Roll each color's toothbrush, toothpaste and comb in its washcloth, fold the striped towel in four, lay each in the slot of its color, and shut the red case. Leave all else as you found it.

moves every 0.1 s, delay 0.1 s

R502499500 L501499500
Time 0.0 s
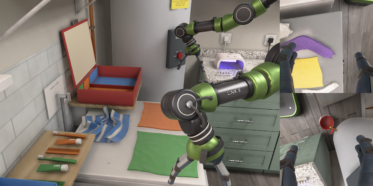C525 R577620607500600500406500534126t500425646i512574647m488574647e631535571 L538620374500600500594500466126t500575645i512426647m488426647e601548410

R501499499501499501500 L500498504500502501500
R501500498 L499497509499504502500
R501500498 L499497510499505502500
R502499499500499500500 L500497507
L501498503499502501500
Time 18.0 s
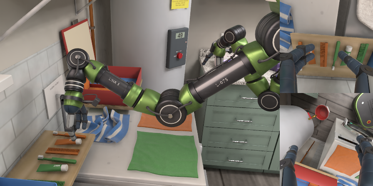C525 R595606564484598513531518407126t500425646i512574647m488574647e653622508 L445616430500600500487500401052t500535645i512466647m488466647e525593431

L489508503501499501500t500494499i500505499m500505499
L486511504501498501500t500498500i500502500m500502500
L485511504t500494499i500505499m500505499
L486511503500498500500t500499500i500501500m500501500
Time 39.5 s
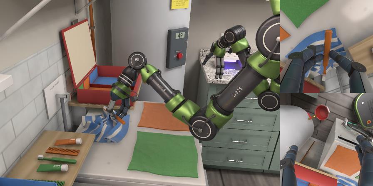C525 R595606564484598513531518407126t500425646i512574647m488574647e653622508 L479626474484599505425491434009t500514645i512488646m488488647e563616439

L538501520500515499500
L539502522499516499500
L541502524499516498500
L543503527499517497500
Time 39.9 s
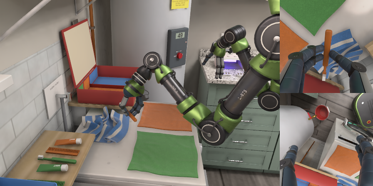C525 R595606564484598513531518407126t500425646i512574647m488574647e653622508 L492626482486599507414491450009t500514645i512488646m488488647e570619438

L544504528499517497500
L545506530498517497500
L545507530498517496500
L545507531497517496500
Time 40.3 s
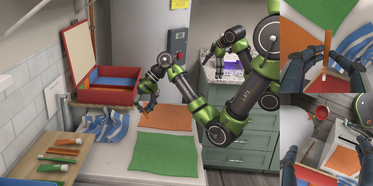C525 R595606564484598513531518407126t500425646i512574647m488574647e653622508 L507628492490599507405493469009t500514645i512488646m488488647e577620437

L544507530497516496500
L542508529497515497500
L540509527497515497500t500491497i500509497m500509496
L537509526497514497500
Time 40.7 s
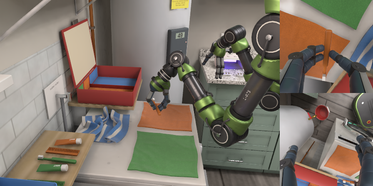C525 R595606564484598513531518407126t500425646i512574647m488574647e653622508 L523631502495600504401496488009t500514645i512488646m488488647e581620439

L533509524498513497500
L529509521498511498500
L525510517498509498500
L520510513498507499500
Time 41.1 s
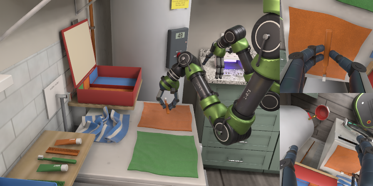C525 R595606564484598513531518407126t500425646i512574647m488574647e653622508 L534634511499600501400499503009t500514645i512488646m488488646e583620440

L514510510499506499500
L509510506500505499500
L506510504
L505511502501502500500
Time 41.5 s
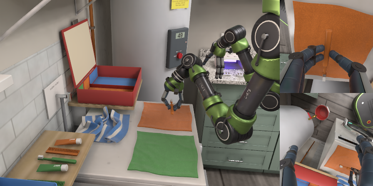C525 R595606564484598513531518407126t500425646i512574647m488574647e653622508 L539638514500600499401500511009t500514645i512488646m488488646e584621440

L504511502501502500500
L503513501
L503513501
L502514500500501500500
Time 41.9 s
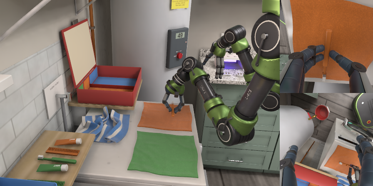C525 R595606564484598513531518407126t500425646i512574647m488574647e653622508 L540643515500600500401500513009t500514645i512488646m488488646e585621439

L502513500
L501509499
hold
L500501499
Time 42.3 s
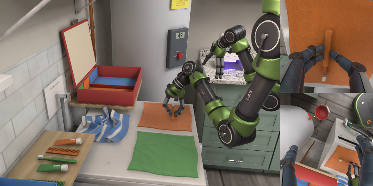C525 R595606564484598513531518407126t500425646i512574647m488574647e653622508 L540647515500600500401500513009t500514645i512488646m488488646e586621437

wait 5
L500500499
hold
hold
hold
L500500499
L500501499
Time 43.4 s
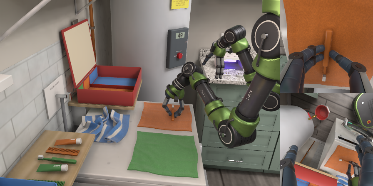C525 R595606564484598513531518407126t500425646i512574647m488574647e653622508 L540647515500600500401500513009t500514645i512488646m488488646e586621437

L500502499
L501502500
L501502500
L501502499
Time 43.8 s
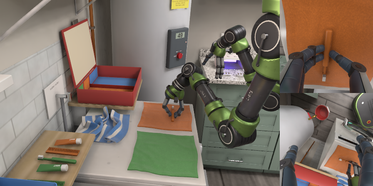C525 R595606564484598513531518407126t500425646i512574647m488574647e653622508 L540648515500600500401500513009t500514645i512488646m488488646e586621437

L500502499
L500503499
hold
L501502499
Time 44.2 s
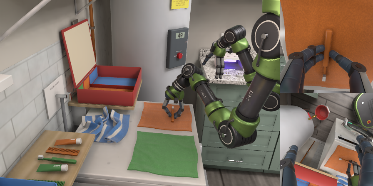C525 R595606564484598513531518407126t500425646i512574647m488574647e653622508 L540649515500600500401500513009t500514645i512488646m488488646e586622437

L501502499
L501503499
L500504499
L500499499
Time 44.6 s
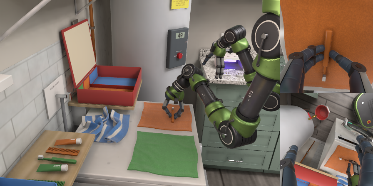C525 R595606564484598513531518407126t500425646i512574647m488574647e653622508 L540650516500600500401500513009t500514645i512488646m488488646e586622436

hold
hold
hold
hold
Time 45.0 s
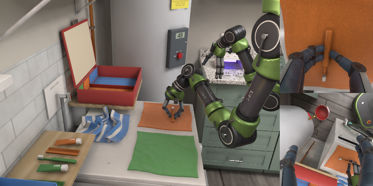C525 R595606564484598513531518407126t500425646i512574647m488574647e653622508 L540649515500600500401500513009t500514645i512488646m488488646e586622437

hold
Lt500490496i500508497m500508497
L500499499t500493497i500504498m500504498
Lt500500499i500498500m500498500
Lt500505500i500494500m500494500
L501499499t500506501i500494500m500494500
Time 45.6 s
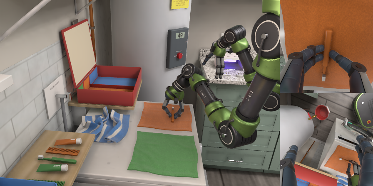C525 R595606564484598513531518407126t500425646i512574647m488574647e653622508 L540649515500600500401500513012t500515645i512486647m488486646e586622437

Lt500506501i500494500m500495500
Lt500503500i500497500
Lt500501500i500499500
hold
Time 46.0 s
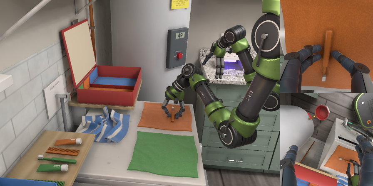C525 R595606564484598513531518407126t500425646i512574647m488574647e653622508 L540649515500600500401500513023t500521645i512481646m488481646e586622437

Lt500498500i500502500m500501500
Lt500495498i500504499m500504499
Lt500495498
Lt500501501i500499501m500499501
L500498499t500505502i500495501m500496501
L500492499
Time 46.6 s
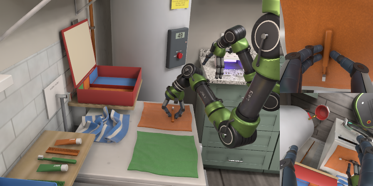C525 R595606564484598513531518407126t500425646i512574647m488574647e653622508 L540649515500600500401500513018t500518645i512483646m488482646e586622437

L500486499t500505500i500496500m500496500
L500481499i500497500m500496500
L500480499t500503500i500497500
L499480498t500503500i500497500m500497500
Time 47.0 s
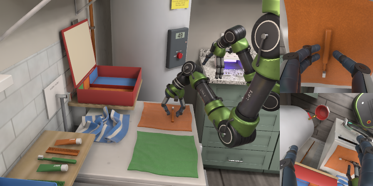C525 R595606564484598513531518407126t500425646i512574647m488574647e653622508 L540645515500600500401500513029t500524645i512478647m488478647e585621438

L498482498i500497500m500497500
L498484497t500502500m500498500
L498485497
L496487495500499501500
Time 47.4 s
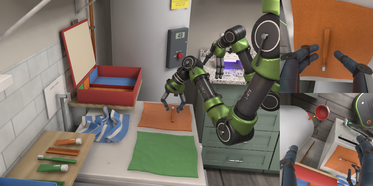C525 R595606564484598513531518407126t500425646i512574647m488574647e653622508 L539639515500600500401500513035t500526645i512475647m488475647e585621440

L492488493501498501500
L487489488501496501500
L481489484502494501500
L476490479502491501500
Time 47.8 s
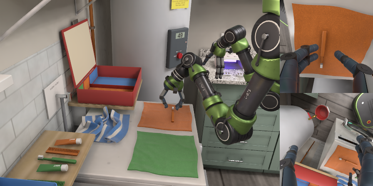C525 R595606564484598513531518407126t500425646i512574647m488574647e653622508 L536634512499600501401499510035t500527645i512474647m488475647e583620440

L471490475503489502500
L467490471503487502500
L463490468503486503500
L460490466503484503500
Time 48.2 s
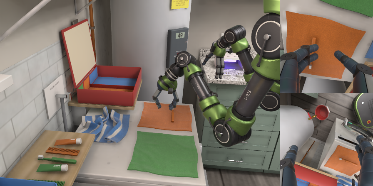C525 R595606564484598513531518407126t500425646i512574647m488574647e653622508 L525631504497600504400497497035t500527645i512474647m488475647e581621437

L458491465503483503500
L456492464503482503500
L455493463503482503500
L454493463502481504500
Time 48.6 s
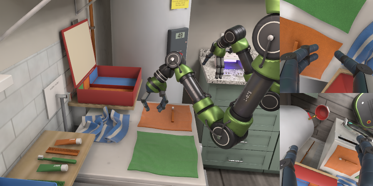C525 R595606564484598513531518407126t500425646i512574647m488574647e653622508 L510628492493599507403495476035t500527645i512474647m488475647e577620436

L455493464502481504500
L456494466501481503500
L458496467501482503500
L460497470501483502500
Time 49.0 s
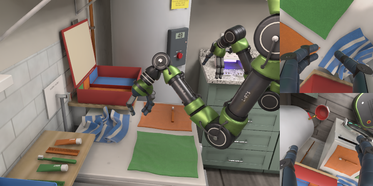C525 R595606564484598513531518407126t500425646i512574647m488574647e653622508 L494626480488599508411493455035t500527645i512474647m488475647e570619436

L462498472500483502500
L464498474500483501500
L464499475500483500500
L463499475500482499500
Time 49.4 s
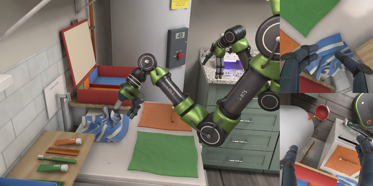C525 R595606564484598513531518407126t500425646i512574647m488574647e653622508 L480626470485599505423492437035t500527645i512474647m488475647e562616437

L462499476500482499500
L462499475499480498500
L461499475499480497500
L461499475500479497500
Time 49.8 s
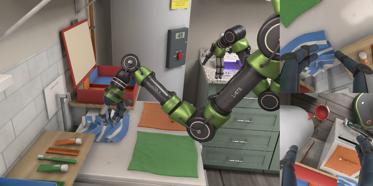C525 R595606564484598513531518407126t500425646i512574647m488574647e653622508 L467626461487599502439493421035t500527645i512474647m488475647e551611438

L461499476501479496500
L462500477501480497500
L464500478501481496500
L467500480501483497500
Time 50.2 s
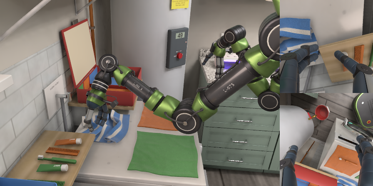C525 R595606564484598513531518407126t500425646i512574647m488574647e653622508 L453626453491600500460497408035t500527645i512474647m488475647e537602438

L470499482501484497500
L474500485501486497500
L478500487501488497500
L483500491501491498500
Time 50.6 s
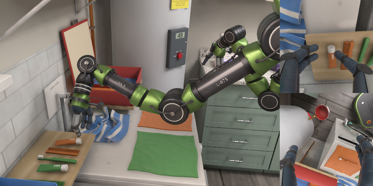C525 R595606564484598513531518407126t500425646i512574647m488574647e653622508 L442627447496600500478499402035t500527645i512474647m488475647e526592438

L488500494500493499500
L493501497500496499500
L496503499
L497505500
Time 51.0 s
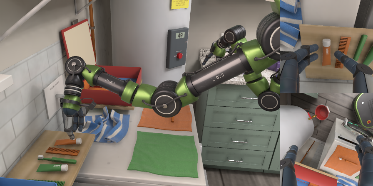C525 R595606564484598513531518407126t500425646i512574647m488574647e653622508 L437628445498600500486500401035t500527645i512474647m488475647e522587438

L498507501500499500500
L499508500
L499509500500499499500
L499511500
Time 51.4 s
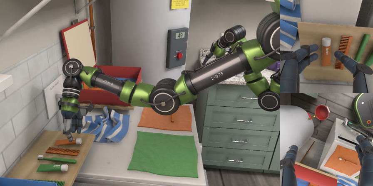C525 R595606564484598513531518407126t500425646i512574647m488574647e653622508 L436630445499600500487500401035t500527645i512474647m488475647e521586438

L499512500
L500513500
L501512500
hold
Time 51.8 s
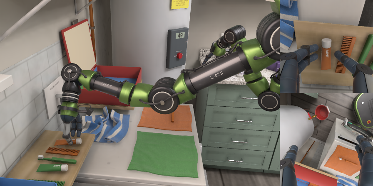C525 R595606564484598513531518407126t500425646i512574647m488574647e653622508 L435635445500600500487500401035t500527645i512474647m488475647e521585438

L502503500
hold
hold
hold
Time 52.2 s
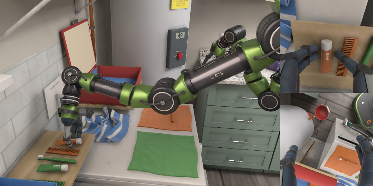C525 R595606564484598513531518407126t500425646i512574647m488574647e653622508 L435637445500600500487500401035t500527645i512474647m488475647e521586438

hold
hold
L502498500
L502498501
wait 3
Li500501500
Lt500496499i500503499m500503499
L502499500t500497500i500504500m500503500
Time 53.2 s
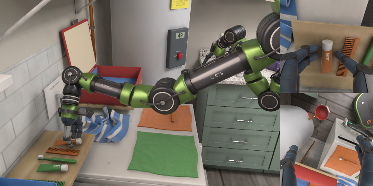C525 R595606564484598513531518407126t500425646i512574647m488574647e653622508 L436637445500600500487500401034t500526645i512475647m488475646e521586438

Lt500489500i500512500m500511500
Lt500499500i500501500m500501500
Lt500495499i500504499m500504499
Lt500501500i500501500m500505500
